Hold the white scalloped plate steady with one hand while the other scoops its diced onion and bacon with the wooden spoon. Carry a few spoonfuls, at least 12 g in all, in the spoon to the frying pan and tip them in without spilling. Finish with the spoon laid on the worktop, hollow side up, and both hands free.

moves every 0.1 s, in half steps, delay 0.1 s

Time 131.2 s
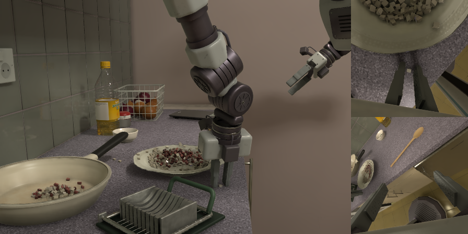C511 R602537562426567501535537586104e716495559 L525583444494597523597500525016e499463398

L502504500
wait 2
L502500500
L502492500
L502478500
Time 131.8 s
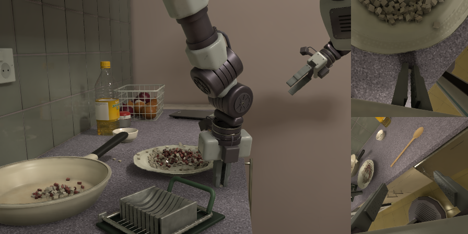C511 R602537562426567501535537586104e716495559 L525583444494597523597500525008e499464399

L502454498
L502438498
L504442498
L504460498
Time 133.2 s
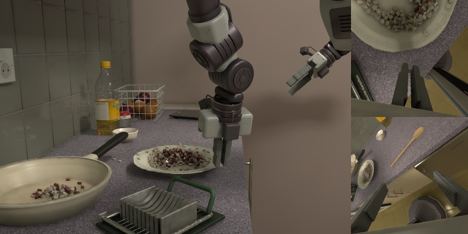C511 R602537562426567501535537586104e716495559 L525571444494597523597500525008e502453393

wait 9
L498498506502498502500
L491496518504496502500
L477494537508490504500
L464492553510484504500
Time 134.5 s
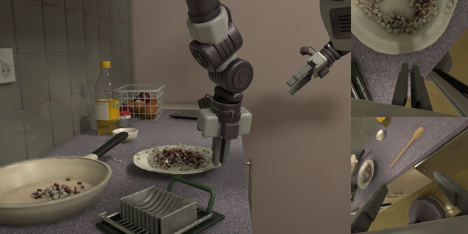C511 R602537562426567501535537586104e716495559 L524570446493597525596500527008e502453393

L452490572512480506500
L445488582514476508500
L439488588516476507500
L441492588516476507500
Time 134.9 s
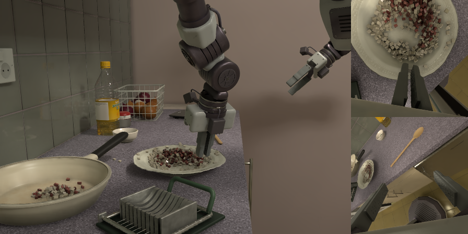C511 R602537562426567501535537586104e716495559 L514569461485594531592501540008e500457396

L447508576514478508500
L460524561512482506500
L470536545510486506500
L477538533506490504500
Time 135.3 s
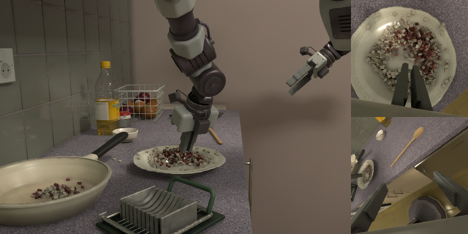C511 R602537562426567501535537586104e716495559 L504571475477590537585500552008e497465403

L485532521504494504500
L490520514504496502512
L496510506
hold
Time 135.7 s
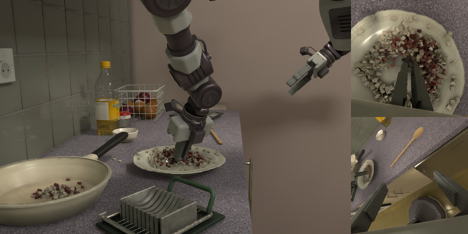C511 R602537562426567501535537586104e717495559 L501577480474588539583500556012e495471408

L502500498
L502498498
L496492500500496502500
L488482502500492502500
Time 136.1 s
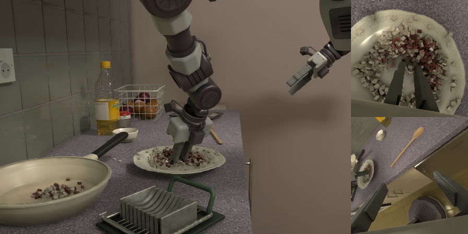C511 R602537562426567501535537586104e717495559 L501578480474588539583500556020e495472408

L474466507502486504500
L460454509504480506500
L446452512506472508500
L437460516508468510500
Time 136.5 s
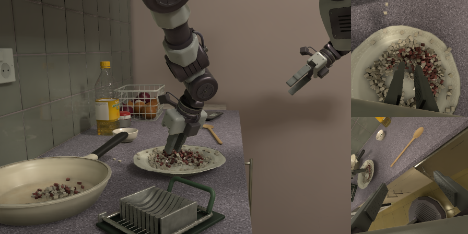C511 R602537562426567501535537586104e717495559 L495571481467587538576501565020e495469407

L433476516508466510500
L433488516508466510500
L431496516506466510500
L432498514506466510500
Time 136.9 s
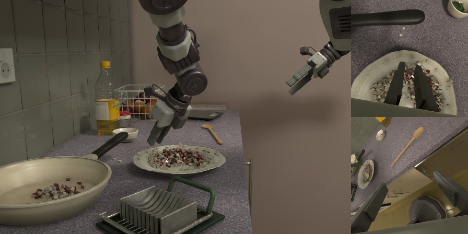C511 R602537562426567501535537586104e717495559 L481567485454582533559501581020e494469409

L434502514506466510500e488522544
L442504512506468510500e488520544
L454506510506476508500
L472506503504484504500
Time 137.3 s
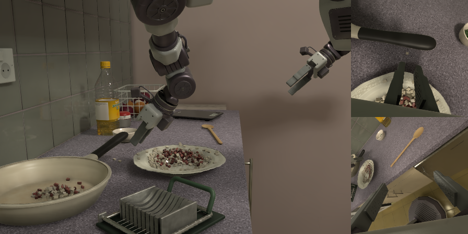C511 R602537562426567501535537586104e717495559 L468567488442578525540500592020e492473417

L488502500
L498498498500498502500
hold
hold
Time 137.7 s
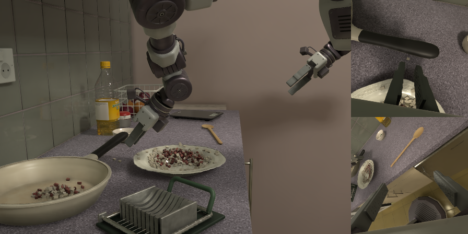C511 R602537562426567501535537586104e717495559 L465568488440576523535500594020e491475419

hold
L496506502500502498500
L488514504500504498500
L478524507500506498500
L476528507498508498500
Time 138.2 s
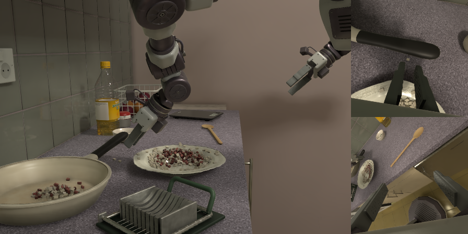C511 R602537562426567501535537586104e717495559 L464570489441577524537500593020e492475420

L476530509
L478528509500504500500
L480528509
L480526507
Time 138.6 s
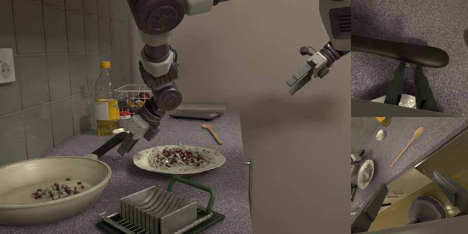C511 R602537562426567501535537586104e717495559 L459576491442578525540500592020e491478422

L484522507
L488518506500500500489
L494512504
L498506500
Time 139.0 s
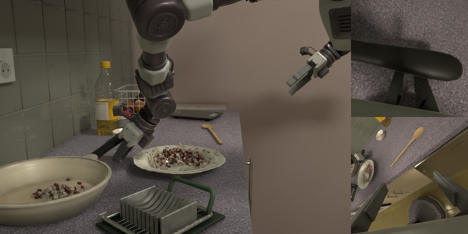C511 R602537562426567501535537586104e717495559 L456581492443578526541500591019e492481424

hold
L502502498
hold
L502500498
L506494496
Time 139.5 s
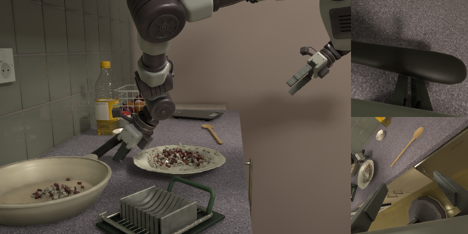C511 R602537562426567501535537586104e717495559 L455582493442578525540500591008e492482425

L512484494
L522466489
L532454487
L537448485
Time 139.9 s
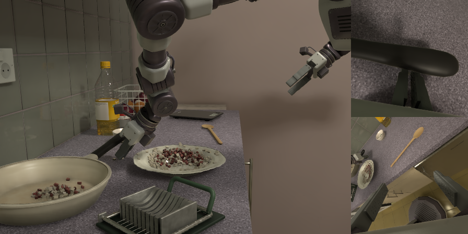C511 R602537562426567501535537586104e717495559 L458578491443578525540500591008e492480423

L537450483
L531462485
L522474491
L512486496
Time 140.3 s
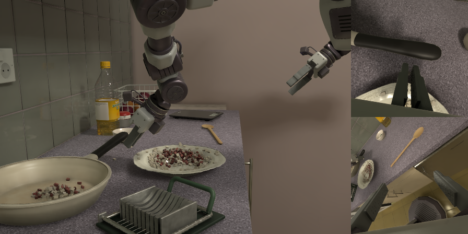C511 R602537562426567501535537586104e717495559 L464569488443578526541500591008e492475418

hold
hold
hold
hold
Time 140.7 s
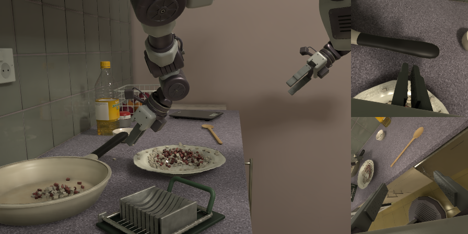C511 R602537562426567501535537586104e717495559 L465568488443578525540500591008e492474417

hold
hold
hold
hold
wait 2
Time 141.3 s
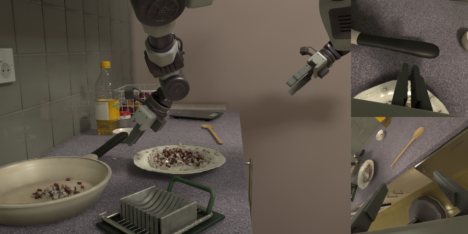C511 R602537562426567501535537586104e717495559 L465568488443578525540500591008e492474417

L512498496
L524496493500502500500
L546494486500504498500
L567492482500506498500
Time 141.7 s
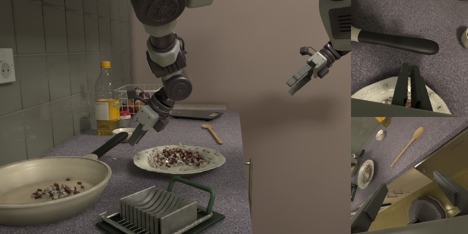C511 R602537562426567501535537586104e717495559 L468568488443578526541500591008e492474417

L589494473498510496500
L599496471498510496500
L595510473498510496500
L583526477498508496500
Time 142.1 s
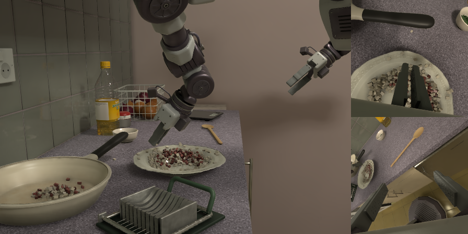C511 R602537562426567501535537586104e717495559 L485567483446580528546500589008e493473413

L563538482498508498500
L548542486500506498500
L532536489
L520524493502502500512e502526512
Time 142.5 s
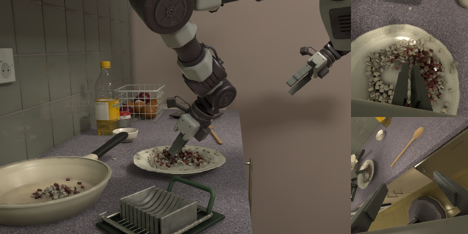C511 R602537562426567501535537586104e717495559 L496575479449581529550500586008e494478413

L510510496
hold
L502498500500500500500
L502498500
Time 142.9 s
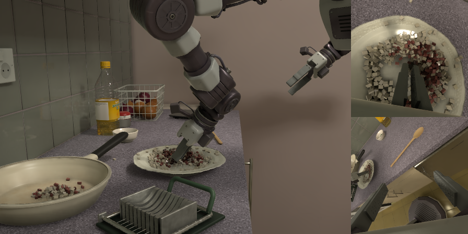C511 R602537562426567501535537586104e717495559 L498577479449581530551500586008e495482414

hold
hold
hold
L502498498
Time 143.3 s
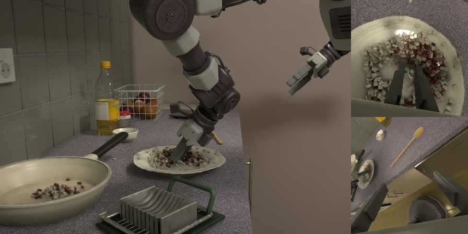C511 R602537562426567501535537586104e717495559 L498577479450581530551500586020e495481414

L496490500502500502500
L484478503502500504500
L466460509504498508500
L443446516506496512500
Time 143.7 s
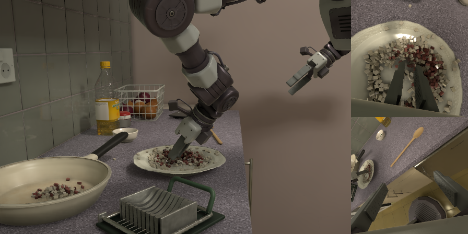C511 R602537562426567501535537586104e717495559 L496574480448580531551500586020e495480413

L417452525511496518500
L395468532513496522500
L395486532511496522500
L405494529511496520500
